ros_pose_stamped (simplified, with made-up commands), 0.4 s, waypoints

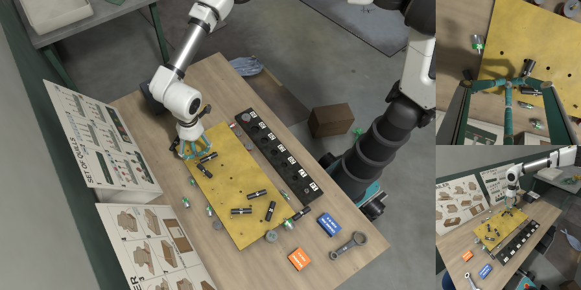R 580 -334 40, 0 0 -100, 26 97 0, 11, tips 0 -12 198, 10 6 199, -10 6 199. Base. Camera 765 130 946, -25 -43 -87, -82 57 -4
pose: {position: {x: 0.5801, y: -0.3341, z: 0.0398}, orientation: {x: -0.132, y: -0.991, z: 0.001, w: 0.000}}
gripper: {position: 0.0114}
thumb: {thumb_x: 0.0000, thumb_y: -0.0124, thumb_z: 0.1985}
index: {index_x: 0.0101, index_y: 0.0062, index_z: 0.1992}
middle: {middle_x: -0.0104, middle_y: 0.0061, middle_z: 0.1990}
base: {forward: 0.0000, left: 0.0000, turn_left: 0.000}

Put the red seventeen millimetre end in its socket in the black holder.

pose: {position: {x: 0.5513, y: -0.2995, z: 0.0859}, orientation: {x: -0.091, y: -0.996, z: 0.000, w: 0.001}}
gripper: {position: 0.0000}
thumb: {thumb_x: 0.0000, thumb_y: 0.0013, thumb_z: 0.1936}
index: {index_x: -0.0081, index_y: -0.0047, index_z: 0.1908}
middle: {middle_x: 0.0076, middle_y: -0.0044, middle_z: 0.1908}
